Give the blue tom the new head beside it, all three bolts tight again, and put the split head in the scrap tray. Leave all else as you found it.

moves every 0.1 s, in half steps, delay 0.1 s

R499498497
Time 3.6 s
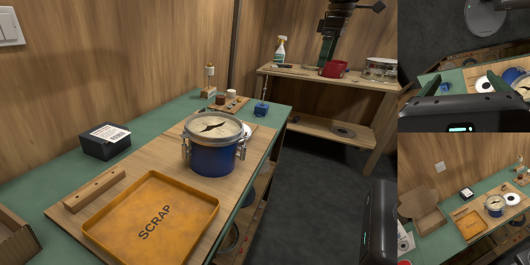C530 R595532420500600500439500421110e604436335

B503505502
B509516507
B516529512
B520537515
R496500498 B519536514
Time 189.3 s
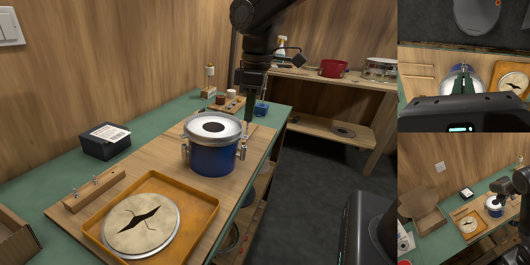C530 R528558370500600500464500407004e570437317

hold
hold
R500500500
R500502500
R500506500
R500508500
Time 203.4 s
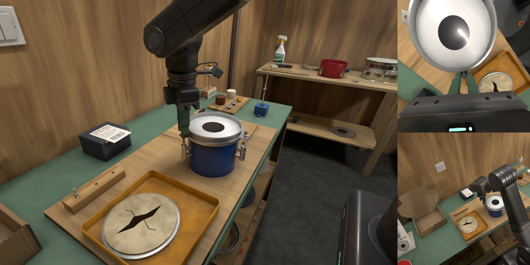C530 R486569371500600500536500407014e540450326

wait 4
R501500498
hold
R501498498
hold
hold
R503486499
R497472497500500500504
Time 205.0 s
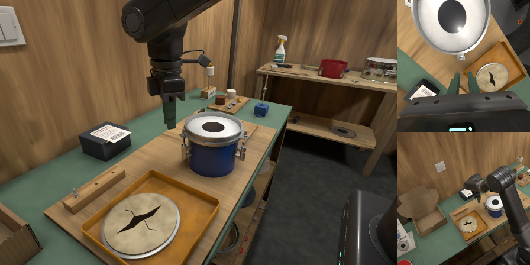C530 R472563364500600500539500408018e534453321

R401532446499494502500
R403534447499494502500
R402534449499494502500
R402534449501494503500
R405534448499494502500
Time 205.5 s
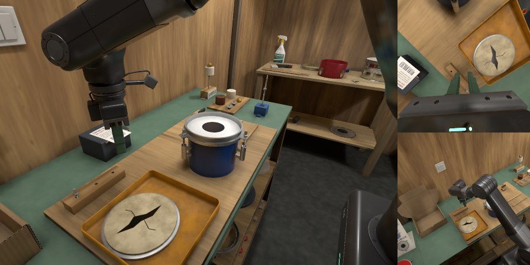C530 R444572349501600500544500410018e515468316

R410532450499494502500
R422532460499494502500
R450536474
R481538489
R497524497
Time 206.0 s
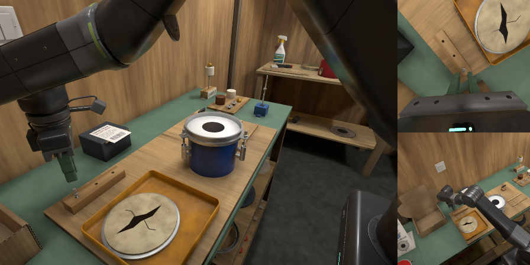C530 R424581338501600500548500412018e504482312

hold
hold
hold
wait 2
R503498503
R503496503
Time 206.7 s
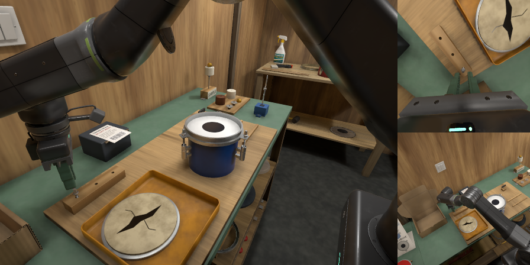C530 R424585338500600500548500412018e502484312

hold
hold
hold
R502512501
R502524501
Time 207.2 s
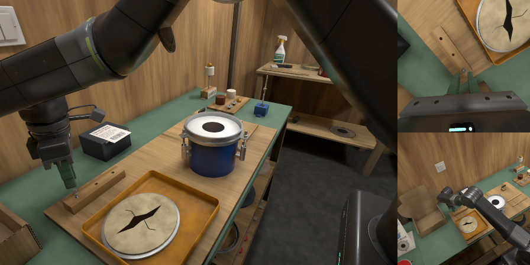C530 R424586338500600500548500412018e502484312

R504530500
R504526500
R502516501
hold
hold
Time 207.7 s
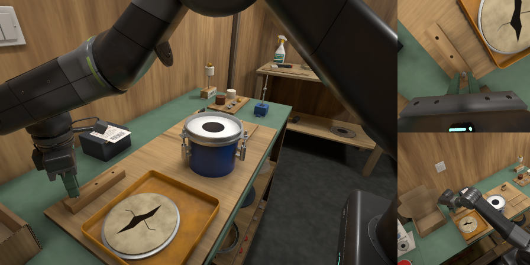C530 R424591338500600500548500412018e500487312

R504496500502500501482
hold
hold
hold
hold
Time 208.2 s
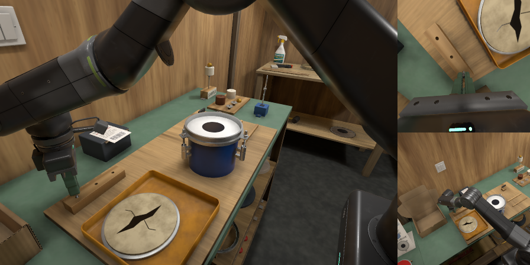C530 R424591338500600501548501412004e501487312

R502498501
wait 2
R502486501
R502470501
R503458499
R507450503500496500500
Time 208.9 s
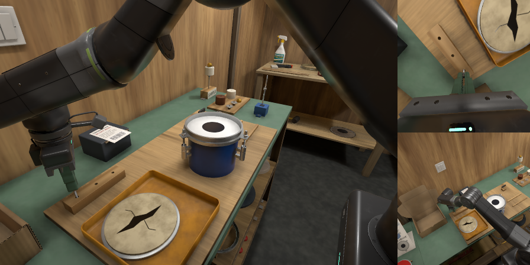C530 R424587338500600501548501412004e501485312

R530442522501484498500
R557440544499472497500
R576442561498466499500
R585448570500464500500
R589450571500462500500
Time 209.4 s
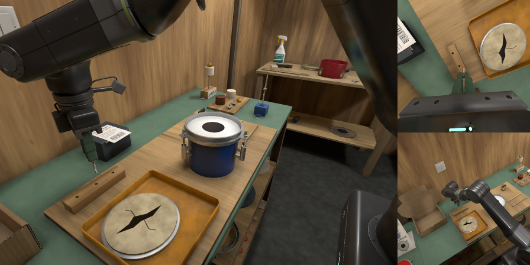C530 R437572349500600500566500425004e511473316

R590450569500462500500
R589450571501464498500
R589452571501464498500
R589454571500464500500
R591458572500462500500
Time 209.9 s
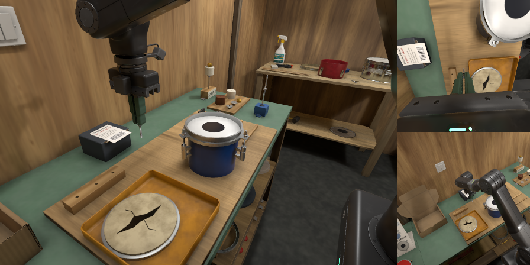C530 R463558371500600500590500457004e532456325

R593466573501462498500
R595476574501462498500
R596486576501462498500
R596492576500464500500
R594498575500464500500
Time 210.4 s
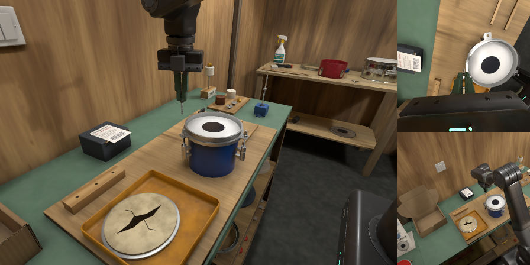C530 R489552392500600500600500492004e546450333

R591500572503464499500
R577504559503470499500
R557508544500478500500
R531522524500488500500
R510534507
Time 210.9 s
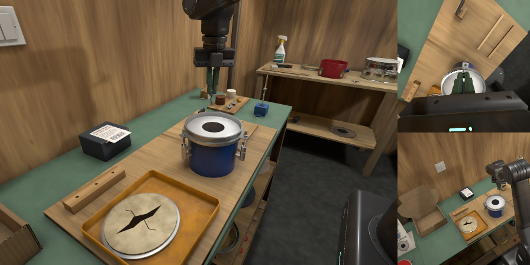C530 R507554407500600500599500515004e552449339

R503524499
hold
hold
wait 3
R499500497
R498500495
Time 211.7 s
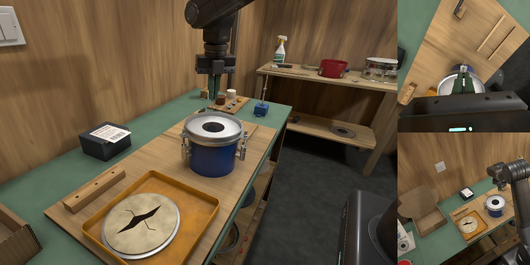C530 R507558407500600500599500516004e551451341

hold
hold
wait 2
R503502497
R503506497500502500500
R503508499
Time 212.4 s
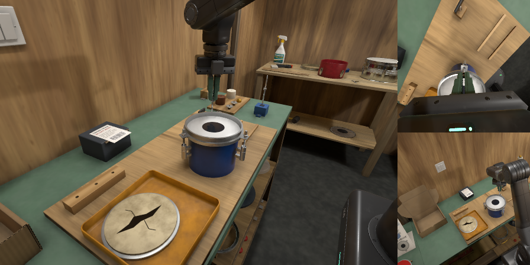C530 R507559406500600500599500516004e551451341

R501508498
R501508498
R501510498
R501510498
R501510498
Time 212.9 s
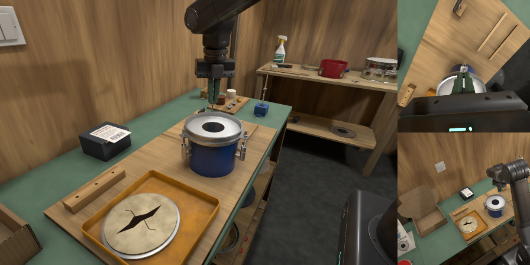C530 R507562407500600500599500515004e550452342

R503508499
R503508499
R502508496
R502510496
R501510498
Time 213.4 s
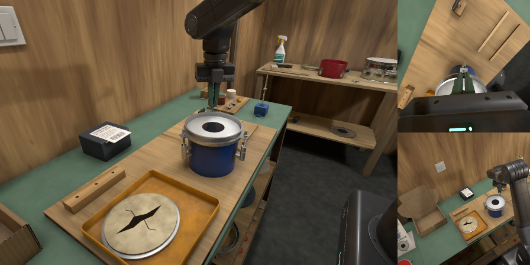C530 R507565406500600500599500515004e549453343

R500508500
R501508498
R501510498
R501510498
R501506498
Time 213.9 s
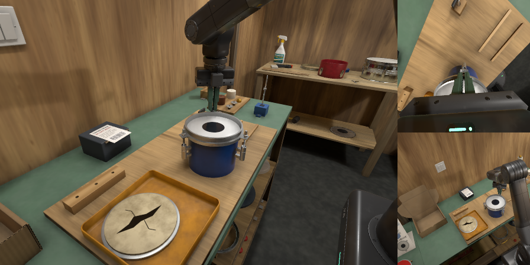C530 R507567407500600500599500515004e548453344

hold
hold
R501498498500534500500
R501498498500564500500
R501498498500546500500
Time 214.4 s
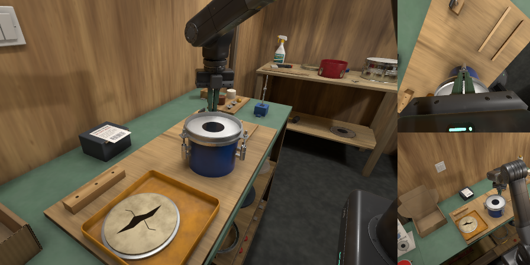C530 R507568407500600500600500497004e548454344

hold
hold
hold
R501498498500500500510
hold
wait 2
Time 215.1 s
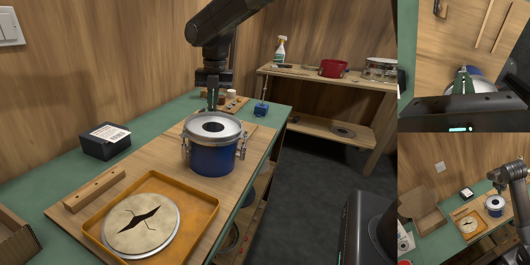C530 R507568407500600500599500484006e547454344

hold
hold
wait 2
R501486498
R501472503500502500509
R498462525500508500500
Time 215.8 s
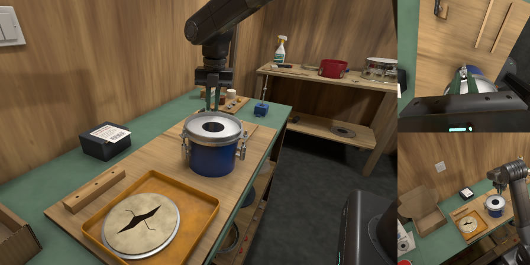C530 R507566407500600500599500484014e548453344

R494464554500516500500
R488490582500520500500
R485520600500522500500
R485540605500524500500
R486546603500524500500
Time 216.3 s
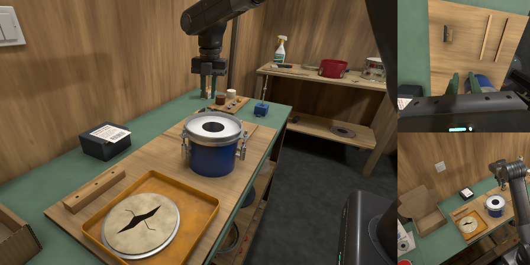C530 R503566430500600500594499465023e543465358

R486546598502522501500
R487544590502520501500
R491534572502516501500
R493524551502512501500
R495510526
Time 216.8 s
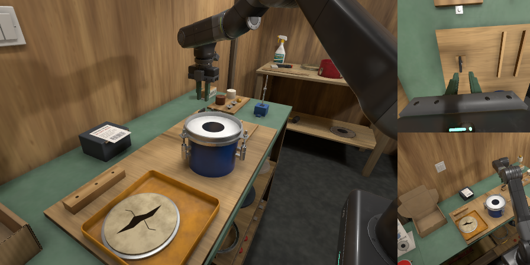C530 R500577453500600500586500449023e538486374

R499502506502502501500
hold
hold
R499514497
R499530497
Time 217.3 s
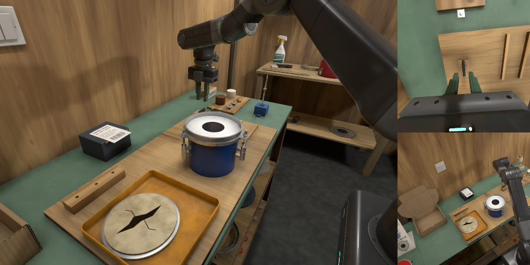C530 R500579454500600500586500449023e538487375

R499538497
R499538497
R500536496
R502530496
R501516498
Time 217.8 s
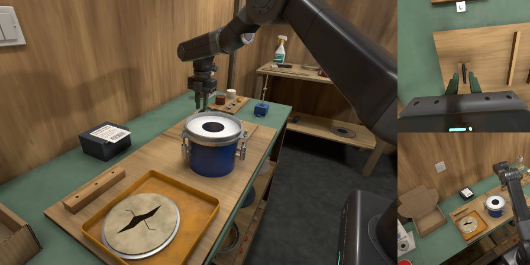C530 R500588454500600500586500449023e536491377

R501504498
hold
R501496498500500500477
hold
hold
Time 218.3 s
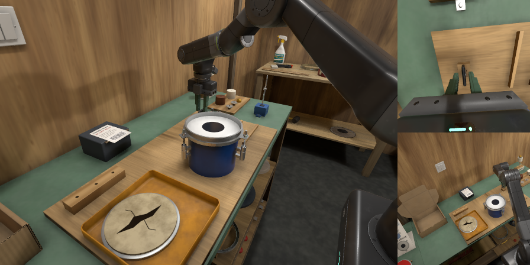C530 R500590454500600500586500449023e536492377

hold
hold
hold
hold
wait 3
R500468496
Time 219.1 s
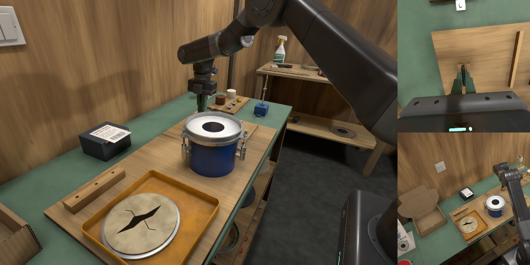C530 R500590454500600500586500449007e536492377

R501440492
R506426472500492500500
R508426447500484500500
R510426426500482500500
R512428416500480500500
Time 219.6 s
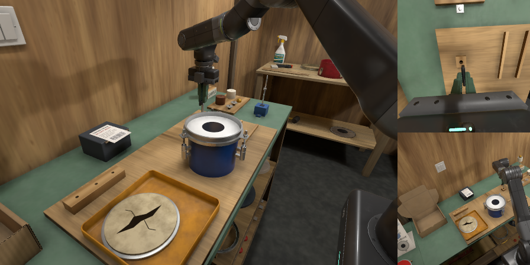C530 R501573446500600501590500455007e540476367

R516430413498480499500
R514432412498480499500
R514432412500480500500
R515434411500480500500
R514452412498482499500
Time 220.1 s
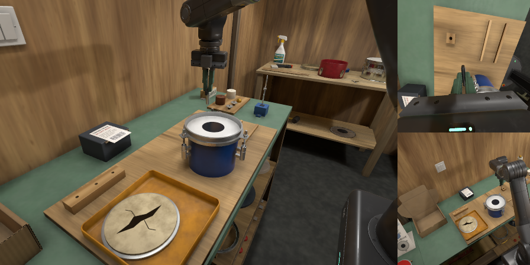C530 R505555422499600501596501473007e549455348

R513476420498484499500
R509500443498488499500
R506512466
R503512484500498500500
hold
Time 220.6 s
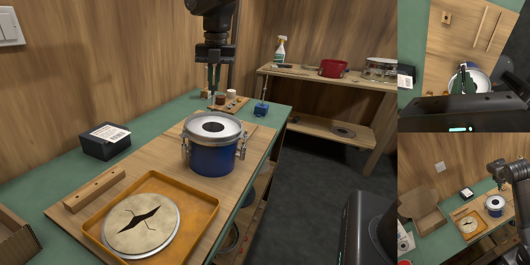C530 R507552407500600500599500484007e553449339

hold
hold
R501502498
R500508500500498500500
R500512500
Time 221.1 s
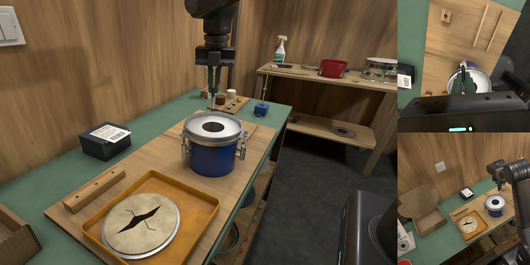C530 R507553407500600500599500485007e553449339

R501512498
hold
R501500498
hold
R503500499
R503500499500508500500
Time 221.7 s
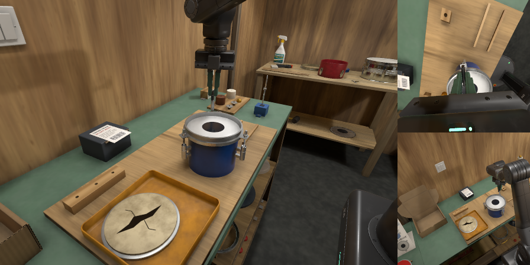C530 R507555407500600500599500485007e552450340

R501498498500548500500
R501498498501590498500
R503498499501606498500
R503500499500608500500
R503500499500610500500
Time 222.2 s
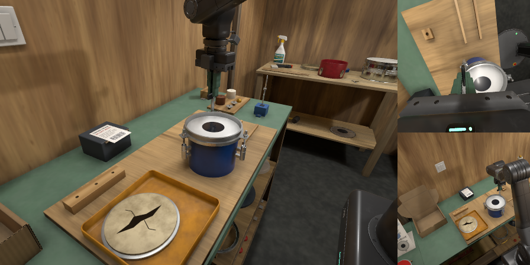C530 R507555407500600500560500420007e552450340

R502500496500610500500
R502500496500610500500
R501498498500610500500
R501498498500610500500
R501498498500610500500
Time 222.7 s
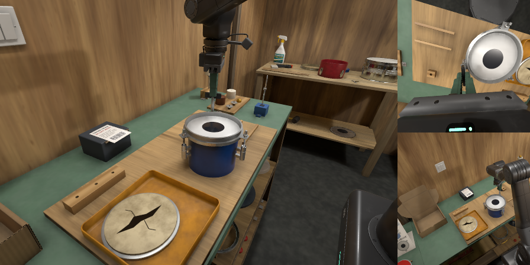C530 R507555407500600500459500409007e552450340

R501498498500610500500
R501498498500610500500
R501498498502610501500
R501498498502610501500
R501498498502610501500
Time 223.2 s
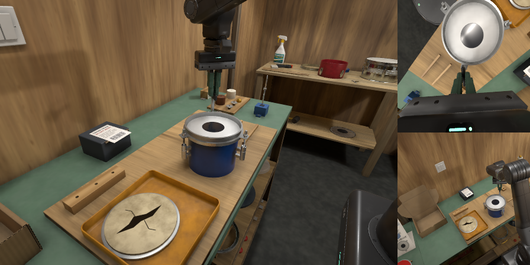C530 R507555407501600500400501491007e552450340

R501498498500610500500
R501498498500610500500
R501498498502610501500
R501498498502610501500
R500498500502610501500
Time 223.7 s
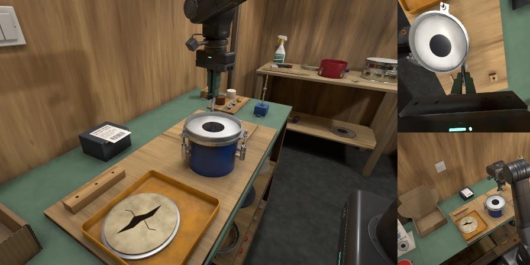C530 R507555406500600500443500582007e552450340

R500498500502610501500
R500498500502610501500
R501498498502610501500
R501498498500602500500
R501492498500564500500
